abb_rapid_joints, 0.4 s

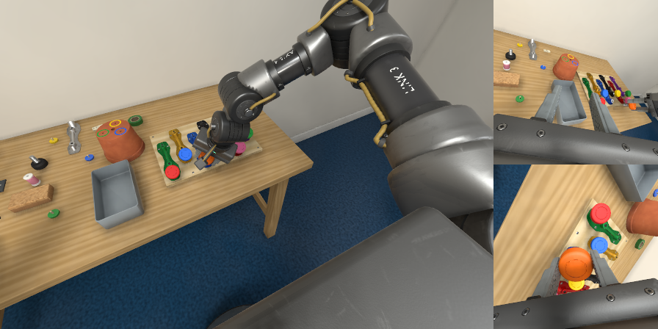R joints 106 24 -124 111 -41 -22 -149, 580 -116 132, 47 25 -85, 52 70 49, 47. L joints 19 73 -8 138 -42 -25 -67, 513 324 294, 83 -42 -36, -35 -90 24, 46. Torso joints 747. Base. Camera 120 -34 624, 59 -29 -76, -44 -90 0
T_ROB_R: MoveAbsJ [105.7,23.5,-123.7,111.5,-41.3,-22.5,-148.7], vmax, fine, tool0;
T_ROB_R: g_MoveTo 46.8;
T_ROB_L: MoveAbsJ [19.4,73.3,-8.0,138.1,-41.8,-24.5,-67.3], vmax, fine, tool0;
T_ROB_L: g_MoveTo 45.7;
Set_torso [746.5];
Set_base [0.0,0.0,0.0];

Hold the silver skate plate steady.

T_ROB_R: MoveAbsJ [107.4,29.4,-119.3,117.3,-39.2,-16.8,-141.6], vmax, fine, tool0;
T_ROB_R: g_MoveTo 35.7;
T_ROB_L: MoveAbsJ [49.5,55.7,-31.3,134.8,-69.2,-37.4,-52.5], vmax, fine, tool0;
